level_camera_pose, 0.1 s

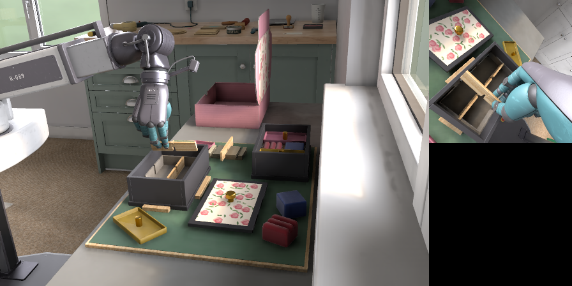R -138 389 972, 2 95 30, -16 30 -94, 0, tips 15 40 122, 24 56 121, 6 55 123, -8 29 64, -17 31 56. Base. Camera 502, -2 38 93, 100 4 0
R466597493502595530484530406000t500500500i500500500m500500500r500500500l500500500 B500500500

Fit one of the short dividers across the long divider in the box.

R466598493504595531486531406000t501515494i499494498m500492496r500500499l501500501
